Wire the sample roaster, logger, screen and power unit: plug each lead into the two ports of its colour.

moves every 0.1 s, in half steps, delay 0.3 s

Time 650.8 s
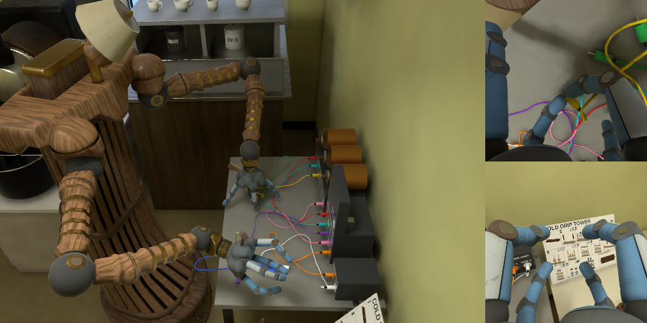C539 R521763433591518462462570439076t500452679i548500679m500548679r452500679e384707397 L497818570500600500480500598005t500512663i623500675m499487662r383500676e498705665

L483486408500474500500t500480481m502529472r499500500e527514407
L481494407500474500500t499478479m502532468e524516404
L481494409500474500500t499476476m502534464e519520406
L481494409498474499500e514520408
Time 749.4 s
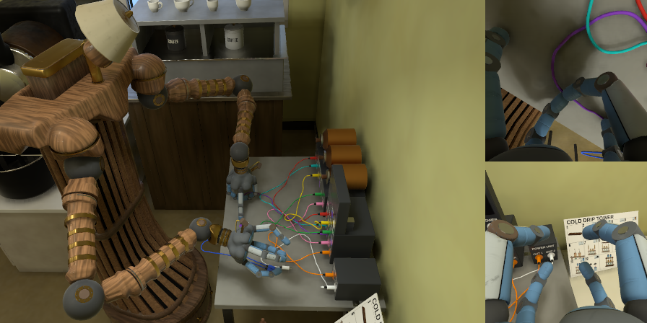C539 R522768453594518472468570436075t500452679i548500679m500547679r452500679e379744402 L487826576500600499600500494000t500507662i616500677m500492662r385500677e488734679

hold
hold
Lt500480479i502500499m500531466r498500499
Lt500495490i513500494m500514483r488500494
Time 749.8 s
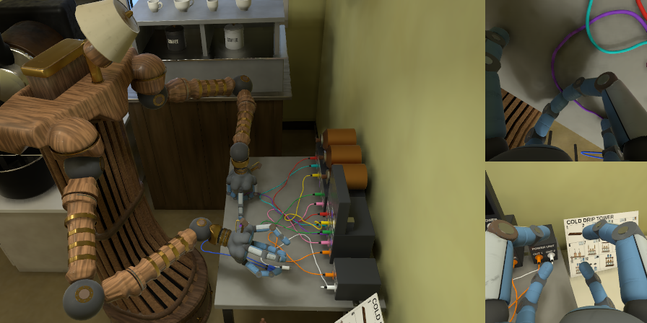C539 R522768453594518472468570436075t500452679i548500679m500547679r452500679e380744402 L487826576500600499600500494000t500507662i616500677m500492662r385500677e488734678

Lt500515499i522500487m500488497r481500490
Lt500524502i522500486m500476501r476500486
Lt500525504i516500489m500473504r481500487
Lt500513502i511500491m500483504r487500490
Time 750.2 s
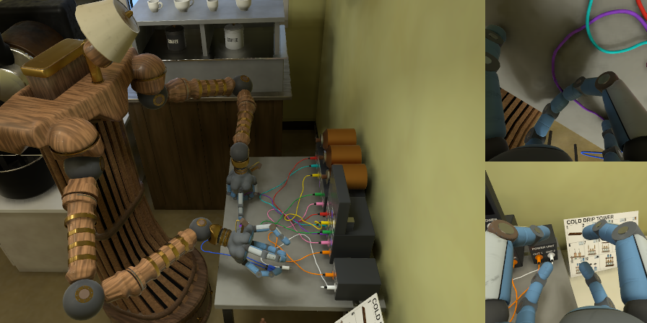C539 R522768453594518472468570436075t500452679i548500679m500547679r452500679e379744402 L487826576500600499600500494000t500509661i623500674m500492661r379500674e488734678

L497498501i506500495
Lt500499500m500500501
L497492501i505500496
L497482501
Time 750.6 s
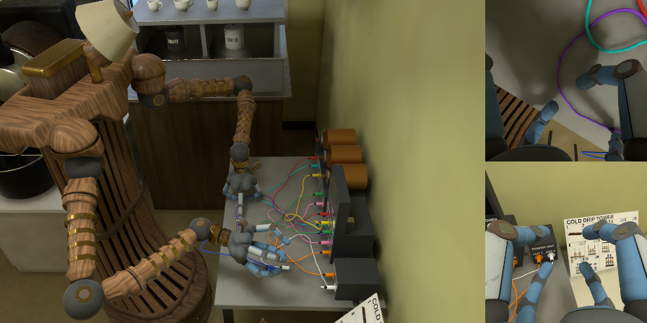C539 R522768453594518472468570436075t500452679i548500679m500547679r452500679e379744402 L487826576500600500600500494045t500533663i644500660m500468662r356500659e488734678

L498464495i502500498
L497442481
L492438457500498500500e531468459
L489462430500496500500e541488426
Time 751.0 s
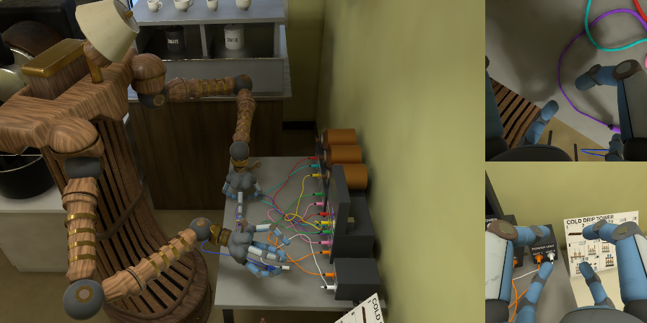C539 R522768453594518472468570436075t500452679i548500679m500547679r452500679e379744402 L487823576500600500600500494044t500532663i646500657m500468663r354500658e488733678

L488484408502496501500
L485496400502496501500
L485496400500496500500
L484496401498496499500
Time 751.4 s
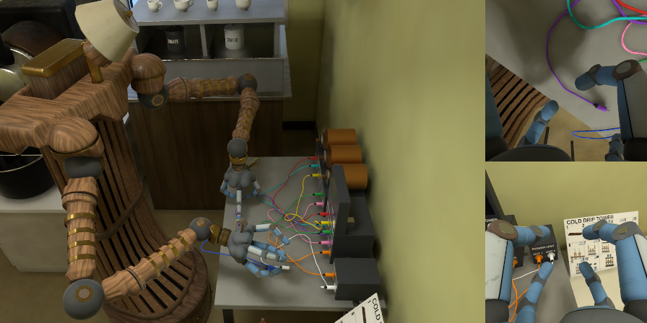C539 R522768453594518472468570436075t500452679i548500679m500547679r452500679e380744402 L485813564500600500600500496044t500532663i646500658m500468663r354500658e494728670

L485496404498496499500
L486498411498496499500e514506402
L489498425498496499500
L492498449
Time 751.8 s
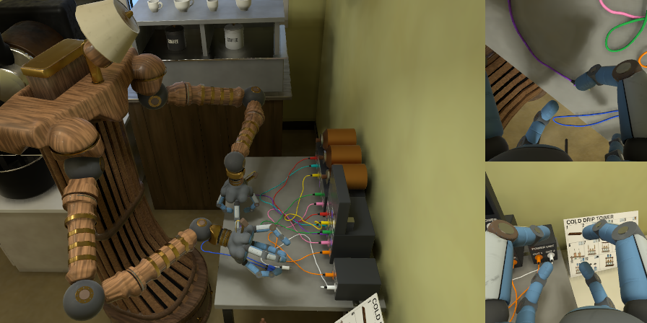C539 R522768453594518472468570436075t500452679i548500679m500547679r452500679e380744402 L483813542500600501600500499044t500532663i646500658m500468663r354500658e502732646

L496498474
L499498493
L499498502
hold
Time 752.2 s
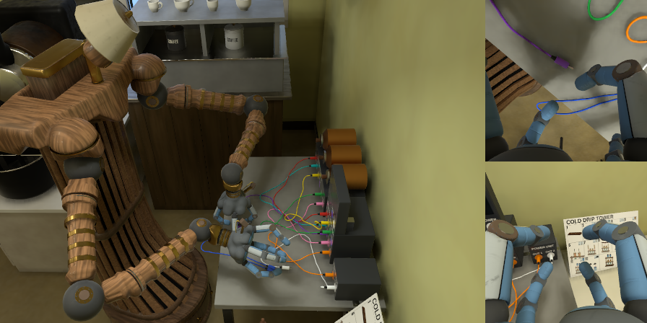C539 R522768453594518472468570436075t500452679i548500679m500547679r452500679e379744402 L481812527500600501600500501044t500532663i646500658m500468663r354500658e504733629

hold
L502506505500496500500t500497500m500505500
L508516512500490500500t500492500
L513530521500478500500t500494500m500506500
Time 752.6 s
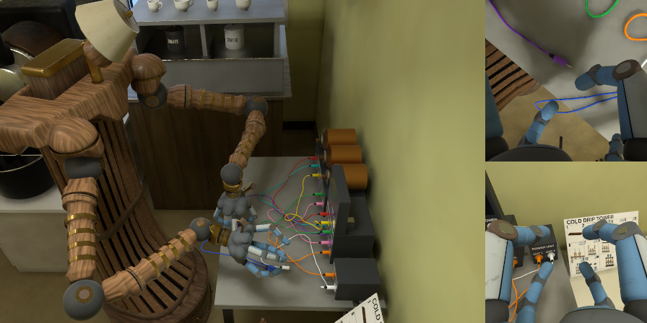C539 R522768453594518472468570436075t500452679i548500679m500547679r452500679e379744402 L481812527500600500600500501044t500532663i646500658m500468663r354500658e504733628

L516542524498470499500t500495500m500506500
L514546519498474499500t500496500m500506500
L507542514500482500500t500494496i498500502m500509494r501500501
L503532508501490498500t500499500i500500499m500502499r500500499
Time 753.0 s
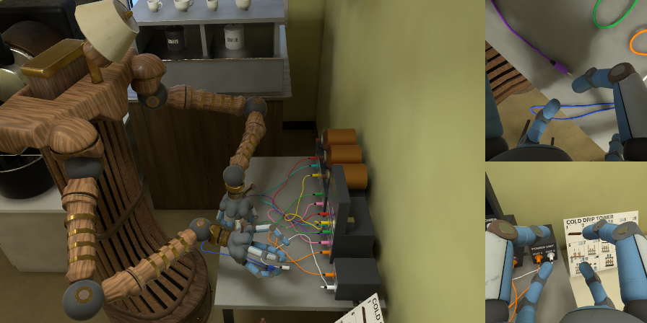C539 R522768453594518472468570436075t500452679i548500679m500547679r452500679e379744402 L483817529500600500599500513032t500525663i646500658m500474663r354500658e504736630

L500526504t500496497i498500501m500508495r501500501e498508499
L499520502t500491495i495500504m500514491r504500503
L499512502t500499500i501500499m500501500r497500498
L499508502t500504503i503500498m500493505
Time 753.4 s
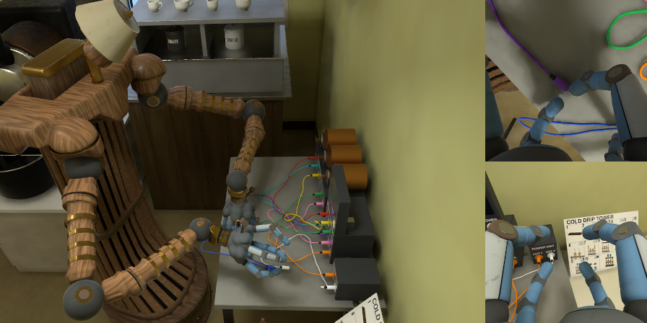C539 R522768453594518472468570436075t500452679i548500679m500547679r452500679e379744402 L485826531500600500597500525021t500521661i644500659m500481661r356500660e501742634

L499504502t500506505
L498502504
hold
hold
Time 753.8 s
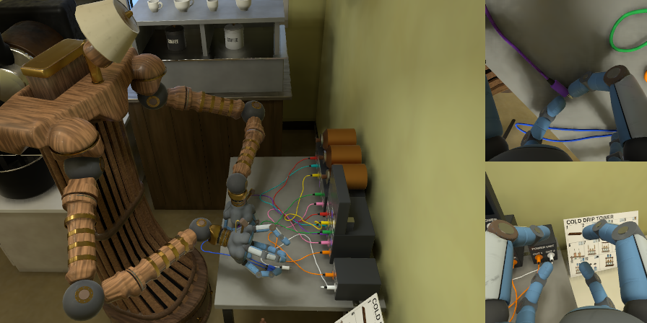C539 R522768453594518472468570436075t500452679i548500679m500547679r452500679e379744402 L485829531500600500597500525017t500520661i646500658m500483660r355500659e501743633

hold
Lt500495500m500504500
hold
Lt500495500m500505500
Lt500495500m500505500
Lt500495500m500505500
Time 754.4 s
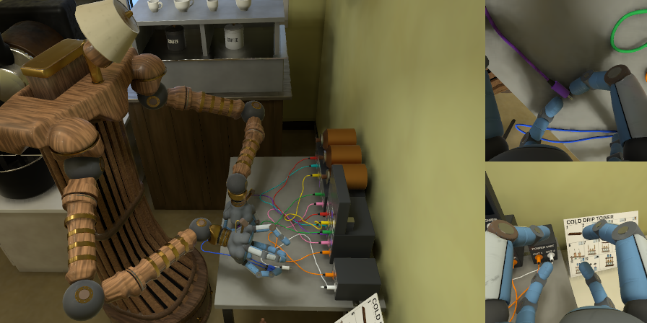C539 R522768453594518472468570436075t500452679i548500679m500547679r452500679e379744402 L485829532500600500597500525021t500520663i646500657m500480663r354500658e501744633

Lt500495500m500505500
Lt500496496i499500501m500507494r501500501
L497500501t500487487i496500504m500521481r506500505
Lt500479478i492500507m500532466r508500506
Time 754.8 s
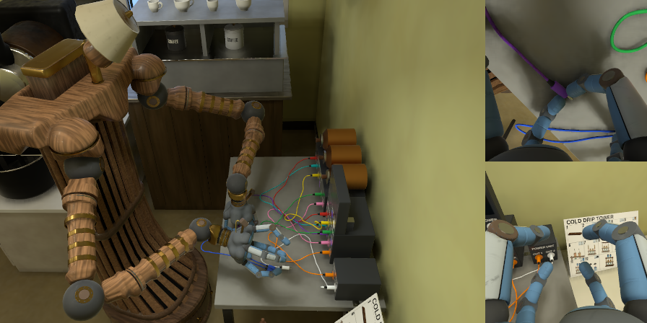C539 R522768453594518472468570436075t500452679i548500679m500547679r452500679e379744402 L485829532500600500597500525009t500514663i646500657m500485663r354500658e501743633

Lt500477477i491500507m500534464r508500506
Lt500477478i492500507r508500506
Li492500506r508500506
L498496504i492500506r508500505
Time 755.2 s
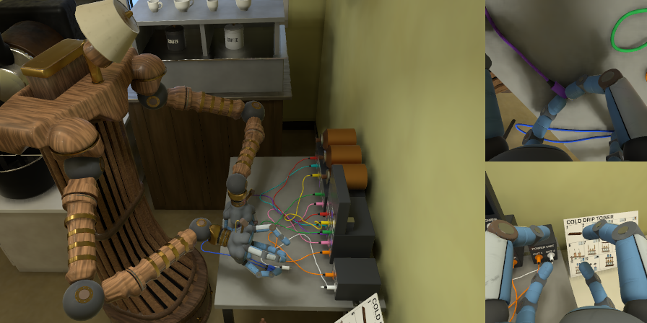C539 R522768453594518472468570436075t500452679i548500679m500547679r452500679e379744402 L485829531500600500597500525006t500512662i643500660m500487662r359500662e501744633

L498494504i492500505r508500505
L499490502i494500504r508500505
L499482502i496500503r508500505
L500472504i495500503r508500505
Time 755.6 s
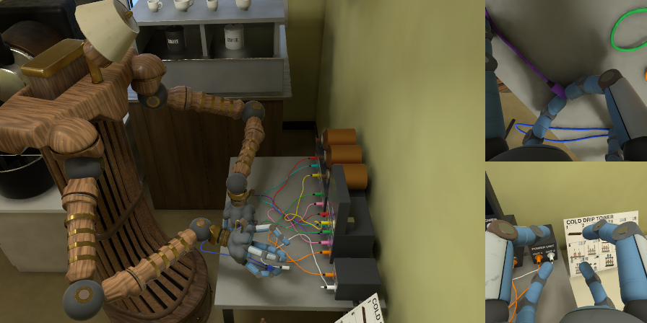C539 R522768453594518472468570436075t500452679i548500679m500547679r452500679e379744402 L485829531500600500597500525005t500511661i634500668m500487662r365500666e501743633

L502460505i497500502r508500505
R496500509500498500500 L509448515498490499500i500500499r508500504
R493504521500494500500 L520438528498474499500i499500500r508500504
R487512540501486498500 L530438541496456500500e497480553
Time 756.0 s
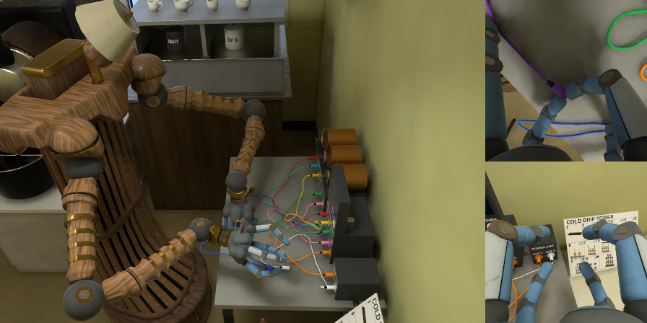C539 R522768453594518472468570436075t500452679i548500679m500547679r452500679e379744402 L485825532500600500597500525005t500511661i628500672m500487662r374500671e502742634

R480524561499478497500 L537450551494442498500i495500503e491488566
R476530577499474497500 L538464553494436498500e486500564
R473534587502470496500 L537474551495434496500e484508558
R473536588502468496500 L538478549495434496500e482510551
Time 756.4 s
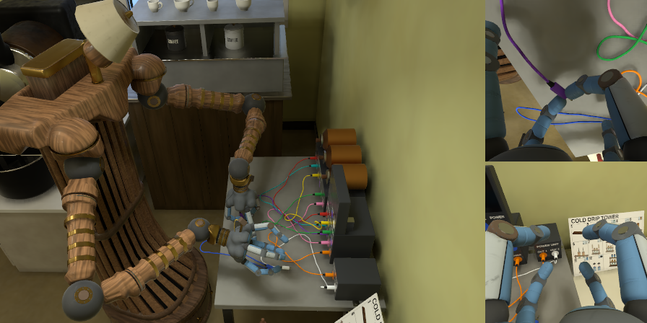C539 R521770457596518477472570435075t500452679i548500679m500547679r452500679e378744402 L489813537501600498591500543005t500511661i625500673m500487662r383500676e502737641

R473536588502468496500 L536478544496434494500e484510541
R473536588502468496500 L534478543498434495500e487508531
R473536588502466496500 L532480542499434493500e488508528
R473536588502466496500 L532478542499434493500e489506519
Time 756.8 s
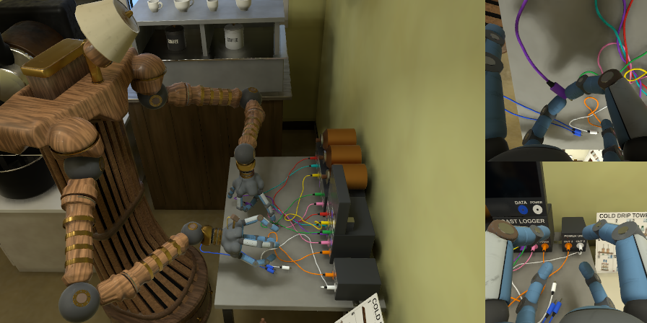C539 R515777476599515498488571431075t500452679i548500679m500547679r452500679e374750403 L498806548506600495559500581005t500511661i621500675m500487662r384500677e498738655

R473538588501468498500 L532478542501432494500e492504518
R473536588501468498500 L534478543501432494500e495494515
R475536589500466496500 L535478546501434492500e504464515
R475536589500466496500 L536478548503434493500e507452514
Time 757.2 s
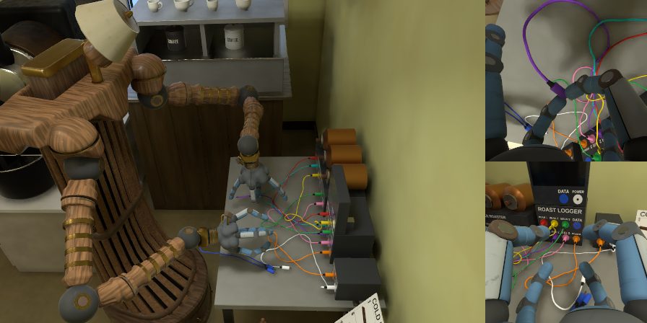C539 R509785496597512522507572431075t500452679i548500679m500547679r452500679e371756406 L506802557512599498512501599005t500511661i621500676m500487662r384500677e495740662

R473536588502468496500 L540474550504434495500e510438513
R473536587501468498500 L546476555504438495500e505442518
R475538587501466498500 L550482561504444495500e502436520
R475536587502468496500 L542496553503458497500e498456519
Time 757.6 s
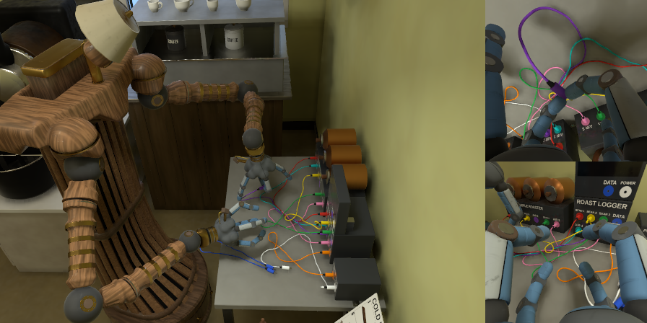C539 R503793516589509544525571434075t500452679i548500679m500547679r452500679e371765411 L514797567516598506461501592005t500511661i621500676m500487662r384500677e495734666

R476532581502470496500 L523514532e497492507
R480526566501476498500 L506518511501496498500e497510501
R487518545500482500500 L499508502e501502498
R492508523500490500500 L498502499e502502494
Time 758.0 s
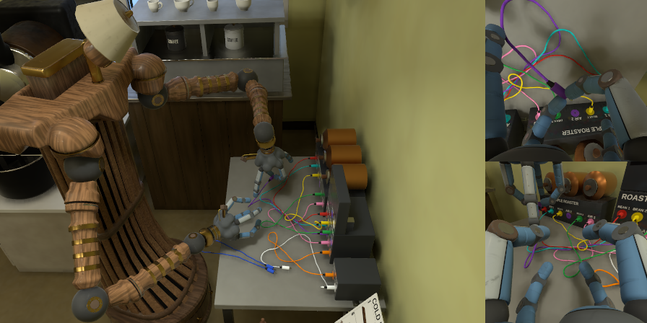C539 R497801536577507564541571443075t500452679i548500679m500547679r452500679e368780421 L524794579515598516427500569005t500511661i621500676m500487662r384500677e495722671

R497502507 Le502502496
hold
hold
hold
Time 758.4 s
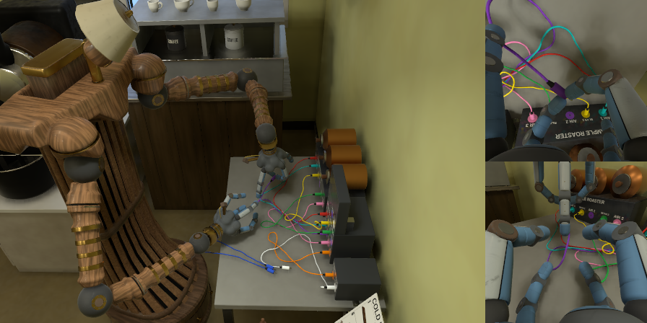C539 R494806547567506574549571449075t500452679i548500679m500547679r452500679e367789429 L525797581515598516426500567005t500511661i621500676m500487662r384500677e494723672

hold
hold
R497498497 L496498498
hold
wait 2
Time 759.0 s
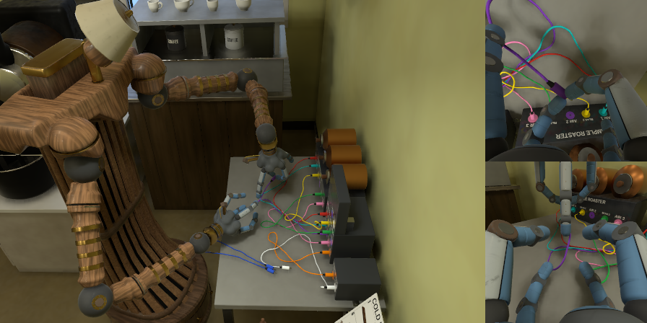C539 R494806547567506574549571449075t500452679i548500679m500547679r452500679e367789429 L525797581515598516426500567005t500511661i621500676m500487662r384500677e494723672

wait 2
R504498506t500504500i495500500m500495500r504500500
R511494516501500498500
R521490527503500497500t500504500i494500500m500495500r504500500
R531486535504500495500t500504500i494500500m500495500r504500500
